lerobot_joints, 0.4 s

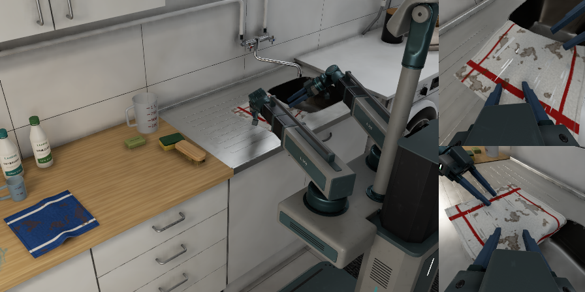R joints 29 76 76 51 -82 -84, 651 -299 45, 51 60 -62, 77 -64 1, 48. L joints -19 76 82 25 -55 -39, 681 -134 16, 43 -51 -74, -76 -64 0, 44. Torso joints 549. Camera -625 1175 1073, 65 -53 -55, -63 -78 0
{"right_j1.pos": 29.5, "right_j2.pos": 75.7, "right_j3.pos": 75.7, "right_j4.pos": 51.1, "right_j5.pos": -81.6, "right_j6.pos": -83.7, "right_grip.pos": 60, "left_j1.pos": -19.0, "left_j2.pos": 75.7, "left_j3.pos": 82.2, "left_j4.pos": 24.7, "left_j5.pos": -55.0, "left_j6.pos": -38.8, "left_grip.pos": 55, "t1.pos": 549.1}

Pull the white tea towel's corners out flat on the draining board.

{"right_j1.pos": 29.4, "right_j2.pos": 77.9, "right_j3.pos": 77.9, "right_j4.pos": 51.4, "right_j5.pos": -81.7, "right_j6.pos": -83.4, "right_grip.pos": 60, "left_j1.pos": -18.1, "left_j2.pos": 75.0, "left_j3.pos": 81.4, "left_j4.pos": 25.3, "left_j5.pos": -55.6, "left_j6.pos": -39.7, "left_grip.pos": 55, "t1.pos": 548.0}
